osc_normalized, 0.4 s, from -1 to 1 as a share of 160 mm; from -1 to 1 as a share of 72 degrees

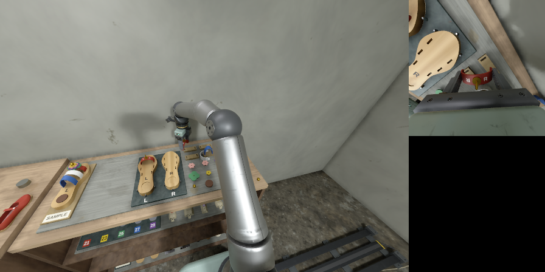R 652 97 95, 0 0 -100, 85 -53 0, 69. Base. Camera 17 129 623, 77 -19 -60, -24 -97 0

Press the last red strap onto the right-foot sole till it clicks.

[-0.193, 0.333, -0.008, 0.001, 0.004, -0.456, 0.04, 0.000, 0.000, 0.000]
